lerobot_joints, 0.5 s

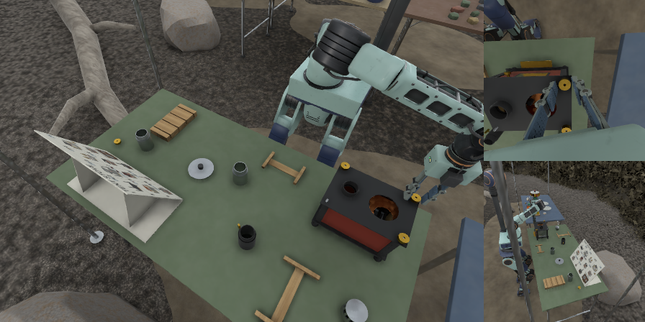R joints -11 64 75 99 -65 73 -91, 303 427 188, 0 -1 -100, -23 97 -1, 36. Torso joints 357. Base. Camera 905 207 866, -50 -33 -80, -54 84 0
{"j1.pos": -10.6, "j2.pos": 63.9, "j3.pos": 74.6, "j4.pos": 99.3, "j5.pos": -65.3, "j6.pos": 72.5, "j7.pos": -90.7, "grip.pos": 26, "t1.pos": 357.0, "forward.pos": 0.0, "left.pos": 0.0, "turn_left.pos": 0.0}

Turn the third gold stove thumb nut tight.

{"j1.pos": -10.5, "j2.pos": 64.0, "j3.pos": 74.9, "j4.pos": 99.3, "j5.pos": -65.4, "j6.pos": 72.8, "j7.pos": -90.2, "grip.pos": 10, "t1.pos": 355.9, "forward.pos": -0.1, "left.pos": 0.0, "turn_left.pos": 0.0}
